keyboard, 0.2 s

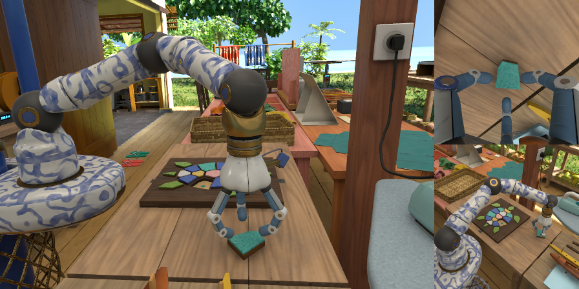R 39 310 490, -1 100 0, 5 0 -100, 53, tips 0 -35 136, 30 17 136, -30 17 136. Base. Camera 348, -1 28 96, 100 4 0

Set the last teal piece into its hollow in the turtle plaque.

> d1 f4 s3
